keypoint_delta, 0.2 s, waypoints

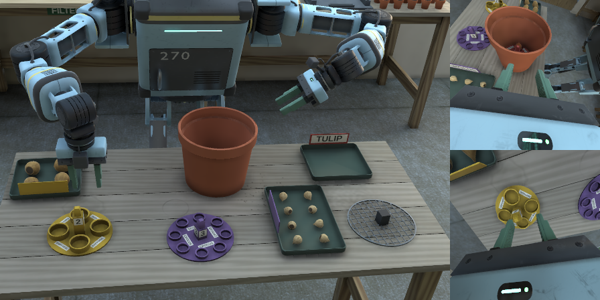R -294 867 1067, 2 100 3, 99 -3 10, 46. L 208 792 1358, -81 58 -12, -14 1 99, 47. Base. Camera 1780, 3 58 82, 100 -5 0

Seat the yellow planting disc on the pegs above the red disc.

R478532485496499492494501503 L500500500 B500500500
